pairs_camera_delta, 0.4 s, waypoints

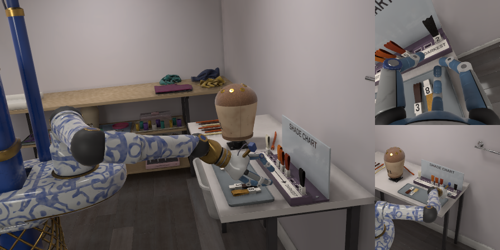R 250 173 1098, 88 44 19, -36 86 -37, 25, tips 0 -38 147, 11 6 147, -10 6 146. Camera 578, -8 -95 -29

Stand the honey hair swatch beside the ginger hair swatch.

position x=-47 y=+3 z=+32 rotation rx=+31.3 ry=+20.3 rz=+27.4 grip=+1 thumb thumb_x=+0 thumb_y=+0 thumb_z=+0 index index_x=+0 index_y=+0 index_z=+0
